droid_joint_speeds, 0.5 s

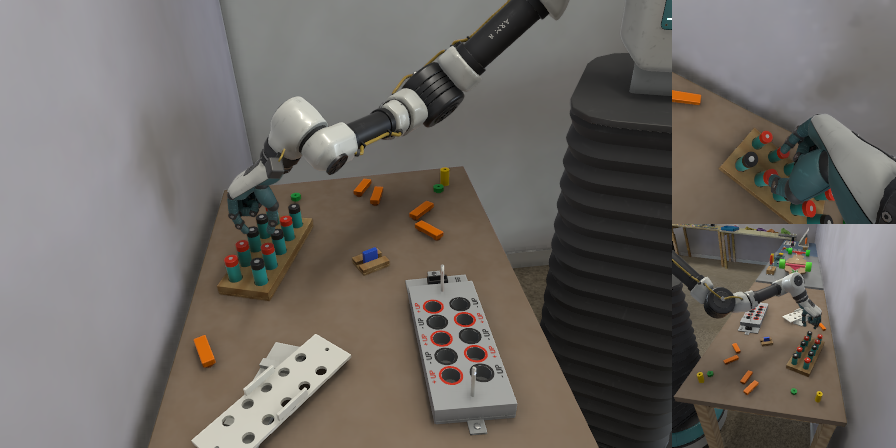R joints 18 43 75 8 -78 62, 448 -626 127, -1 0 -100, 33 -94 -1, 20, tips 15 23 124, 15 71 125, 6 43 74, -10 40 66, -21 39 60. Torso joints 411. Base. Camera 1080 -49 667, -70 -45 -55, -48 87 -10

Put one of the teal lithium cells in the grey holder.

[-0.18, 0.06, 0.05, 0.12, 0.18, -0.04, 0.80, 0.000, 0.000, 0.000, 0.000, 0.000, 0.000, 0.000, 0.000, 0.000, 0.000, 0.000, 0.000, 0.000, 0.000, 0.000, 0.000, 0.000, 0.000, 0.000]
